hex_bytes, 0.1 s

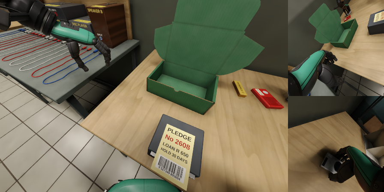R 652 314 241, -1 100 0, 93 1 -36, 56, tips 15 10 124, 21 82 125, 4 81 125, -13 80 122, -26 83 111. L -174 193 314, 7 100 6, -93 9 -36, 62, tips 15 -8 125, 21 -85 125, 4 -85 125, -12 -86 121, -27 -88 110. Base. Head 0 30. Camera 334, 0 76 65, 100 0 0

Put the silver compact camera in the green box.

8008008008008008009788088917ED8007BB7F97FF7E18027FF8158017FF7D98008008008008008008005A4800800800800800800800800800800800800800800800800800800800800
